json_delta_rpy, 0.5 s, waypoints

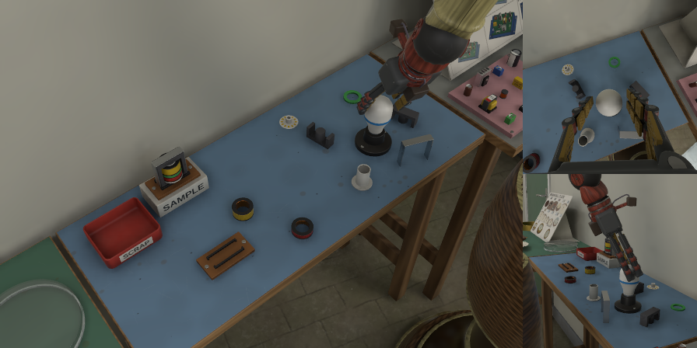R 479 23 123, 42 -17 -89, -39 -92 0, 70. Camera 2 758 927, 49 -41 -77, -68 -74 -3

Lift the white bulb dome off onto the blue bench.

{"arm": {"position": {"x": 0.1, "y": -0.1, "z": -0.7}, "grip": 0.32}}
